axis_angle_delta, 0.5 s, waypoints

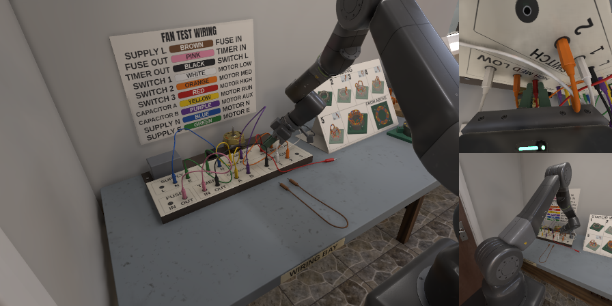R 729 -54 873, 49 49 -72, -70 71 0, 11. Base. Camera 29 431 1335, 78 -38 -49, -48 -88 -9

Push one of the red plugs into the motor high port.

position: -0.1 -0.1 0.4; rotation: 0.06 -0.54 0.84 0.1; gripper: 2.4
base: 0.0 0.0 0.0
